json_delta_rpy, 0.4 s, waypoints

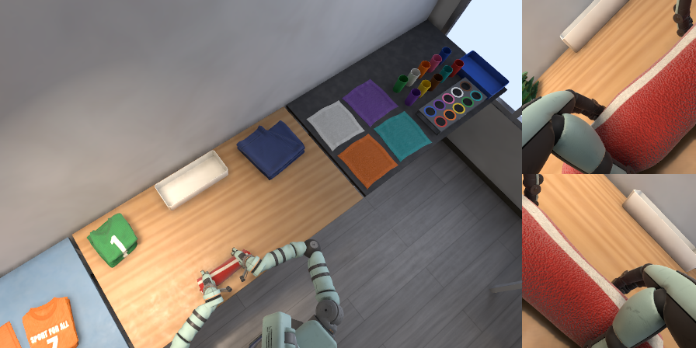R 596 -74 796, 0 9 -100, 100 2 0, 75, tips 13 -5 104, 18 80 105, 3 84 105. L 599 92 798, 0 -10 -100, -100 8 0, 76, tips 13 6 104, 18 -81 106, 3 -84 106. Base. Camera 329 121 2662, 28 -28 -92, -62 -79 5

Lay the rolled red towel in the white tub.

{"right": {"position": {"x": 0.0, "y": -0.1, "z": 0.0}, "grip": 0.47, "thumb": {"thumb_x": 0.0, "thumb_y": 20.4, "thumb_z": 0.0}, "index": {"index_x": 0.0, "index_y": -16.7, "index_z": 0.1}, "middle": {"middle_x": 0.0, "middle_y": -19.5, "middle_z": 0.3}}, "left": {"position": {"x": 0.0, "y": 0.0, "z": -0.1}, "grip": 0.53, "thumb": {"thumb_x": 0.0, "thumb_y": -18.2, "thumb_z": 0.3}, "index": {"index_x": 0.0, "index_y": 15.7, "index_z": -0.7}, "middle": {"middle_x": 0.0, "middle_y": 19.0, "middle_z": 0.0}}}
